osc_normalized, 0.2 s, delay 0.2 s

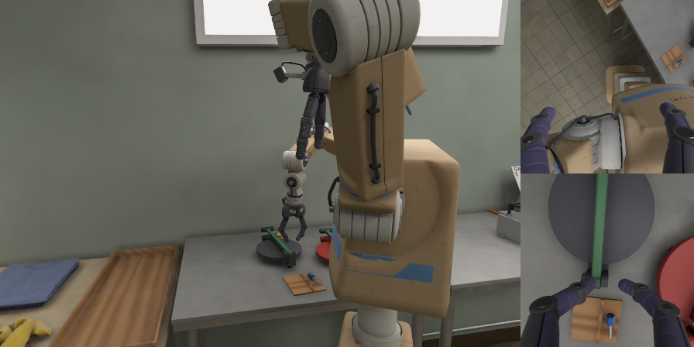R 316 -295 993, 7 -8 -99, -76 -65 0, 27, tips 0 -22 146, 0 22 147. L 130 224 1407, 14 0 -99, 0 -100 0, 126, tips 0 75 146, 0 -74 147. Base. Camera 1 801 1473, 37 -91 -19, -93 -37 -3

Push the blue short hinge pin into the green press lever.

[-0.179, 0.169, -0.066, 0.032, 0.034, 0.009, 0.56, 0.000, 0.000, 0.000, 0.000, 0.000, 0.000, 0.000, 0.004, -0.001, 0.000, 0.000, 0.000, -1.00, 0.000, 0.000, 0.000, 0.000, 0.000, 0.000, 0.000, 0.000, 0.000]
